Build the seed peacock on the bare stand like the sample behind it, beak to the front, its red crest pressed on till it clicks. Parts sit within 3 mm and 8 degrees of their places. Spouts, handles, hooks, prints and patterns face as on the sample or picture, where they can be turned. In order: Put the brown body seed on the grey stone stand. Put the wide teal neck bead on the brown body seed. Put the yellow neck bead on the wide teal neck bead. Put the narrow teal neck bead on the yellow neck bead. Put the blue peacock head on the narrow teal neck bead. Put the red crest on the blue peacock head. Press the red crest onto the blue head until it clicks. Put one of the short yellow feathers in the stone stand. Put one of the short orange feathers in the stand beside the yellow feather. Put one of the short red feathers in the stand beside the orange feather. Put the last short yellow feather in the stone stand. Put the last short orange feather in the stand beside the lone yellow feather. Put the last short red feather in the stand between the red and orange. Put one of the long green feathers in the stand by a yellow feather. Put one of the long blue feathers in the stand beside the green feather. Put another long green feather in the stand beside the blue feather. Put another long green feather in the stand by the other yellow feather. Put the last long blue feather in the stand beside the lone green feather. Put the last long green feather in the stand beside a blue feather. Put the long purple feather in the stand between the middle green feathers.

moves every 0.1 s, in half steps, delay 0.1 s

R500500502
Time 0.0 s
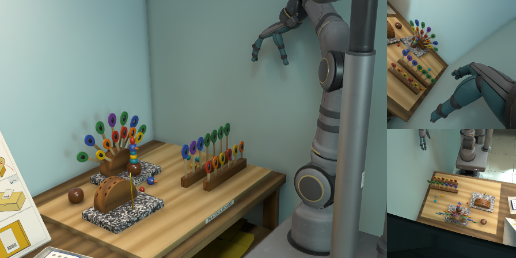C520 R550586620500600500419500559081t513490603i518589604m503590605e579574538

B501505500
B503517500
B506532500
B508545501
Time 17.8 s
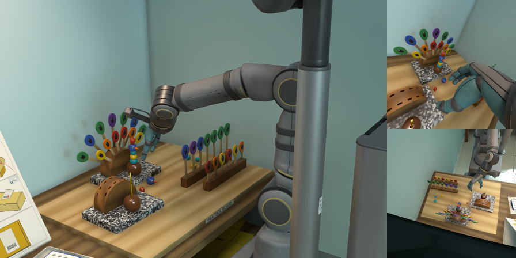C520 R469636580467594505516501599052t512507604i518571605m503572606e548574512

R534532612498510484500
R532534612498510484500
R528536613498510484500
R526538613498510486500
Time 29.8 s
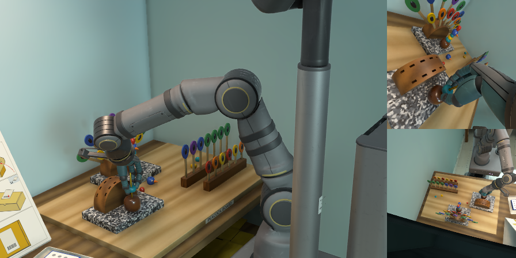C520 R455654558500600500535500594019t512523604i518555605m504555604e520579517

R500510502
hold
hold
hold
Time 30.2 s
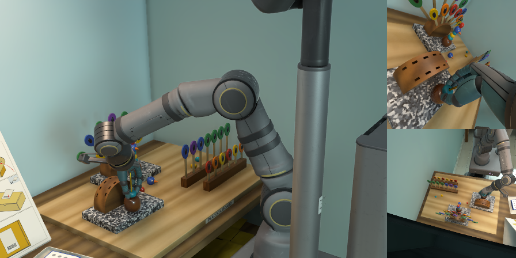C520 R455656558500600500535500594019t512523604i518555605m504555604e520580517

Rt501505499i500497499m500499500
Rt500501500i500499500m500499500
Rt500499500i500501500m500501500
Rt500498500i500502500m500502500
Rt500498500i500502500m500503500
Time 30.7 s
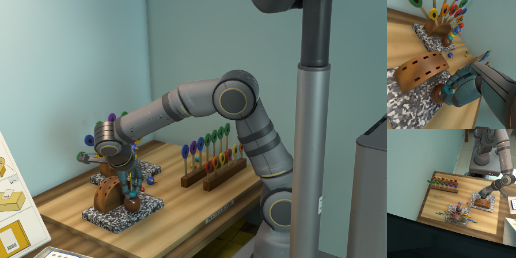C520 R455656558500600500535500594022t512521605i518556606m504556605e520580517

Rt500497500i500503500m500503500
Rt500492500i500509500m500509500
Rt501489500i500512500m500512501
Rm500509501
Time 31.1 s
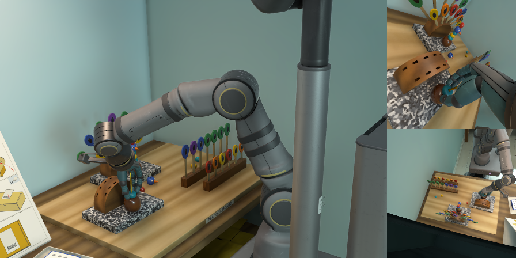C520 R455656558500600500535500594037t512515605i518564606m504565605e520580517

Rm500505500
Rt500497500
hold
hold
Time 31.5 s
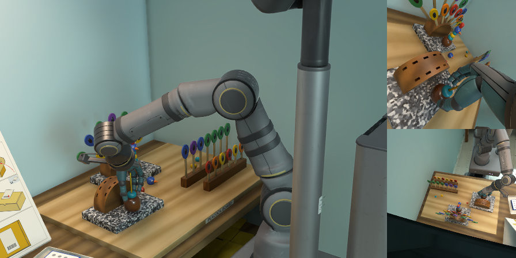C520 R455655558500600500535500594048t513509605i518569606m504569605e520580517

hold
R500498500
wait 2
R500498502
R502494502
R502486502
R502474502
